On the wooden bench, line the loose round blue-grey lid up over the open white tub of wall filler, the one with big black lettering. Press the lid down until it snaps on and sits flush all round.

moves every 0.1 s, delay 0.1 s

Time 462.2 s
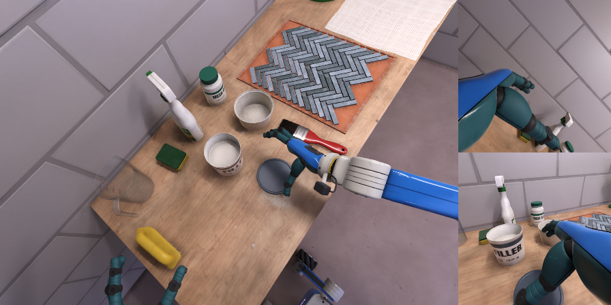C565 R504645300428568489477492597096t515464606i521629607m504630608e622631253 L447597241510501599599500490096t515512623i521394624m504394625e471654130

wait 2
R500497498
R500497497
hold
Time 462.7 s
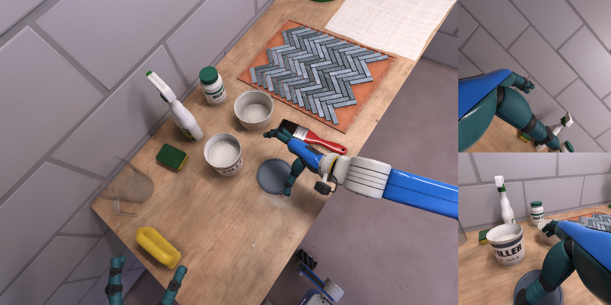C565 R504645300428568489477492597096t515464606i521629607m504630608e622631253 L447597241510501599599500490096t515512623i521394624m504394625e471654130

R500498498
hold
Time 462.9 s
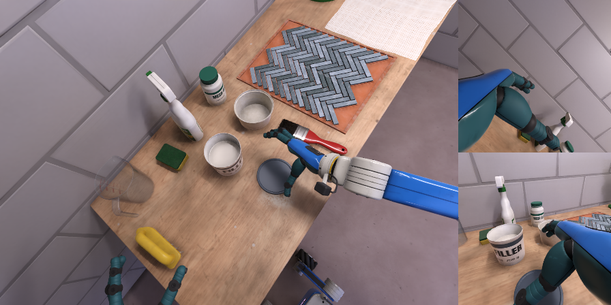C565 R504645300428568489477492597096t515464606i521629607m504630608e622631253 L447597241510501599599500490096t515512623i521394624m504394625e471654130

hold
R500508498t500504505i500495505m500495505
R501519498
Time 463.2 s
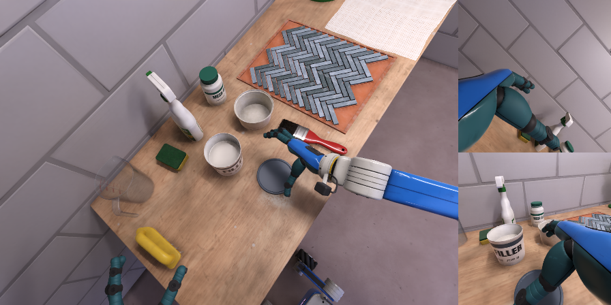C565 R504646300428568489477492597096t515465607i521629608m504629609e622632252 L447597241510501599599500490096t515512623i521394624m504394625e471654130

R502528498t500504504i500495504m500495504
R502531498t500504503i500495504m500495504
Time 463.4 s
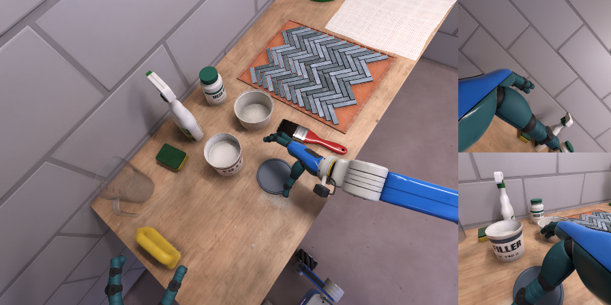C565 R504652300428568489477492597096t515468611i521625612m504626613e622633250 L447597241510501599599500490096t515512623i521394624m504394625e471654130

R502532497i500496503
R501529497t500503502
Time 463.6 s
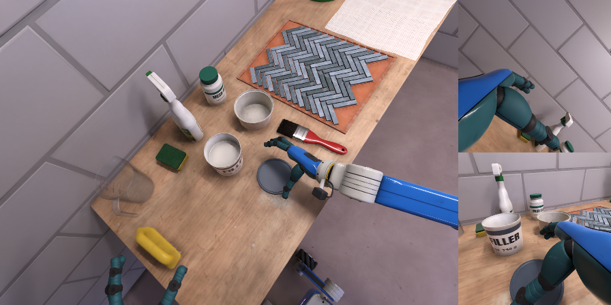C565 R505659300428568489477492597096t515470613i521622614m504623615e622636248 L447597241510501599599500490096t515512623i521394624m504394625e471654130

R501525498t500501500m500499500
R500520499t500503501i500496502m500497501
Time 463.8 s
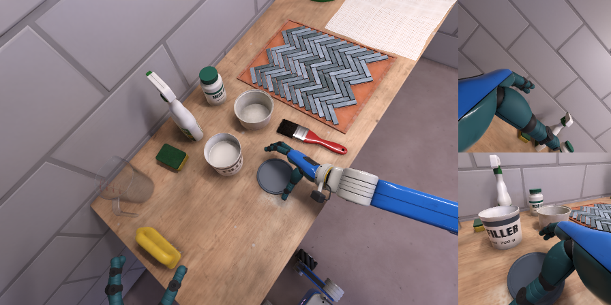C565 R505664299428568489477492597096t515471613i521621614m504622616e621638246 L447597241510501599599500490096t515512623i521394624m504394625e471654130

R500515499t500501500i500499500m500499500
R500511498t500501501i500498501m500499501
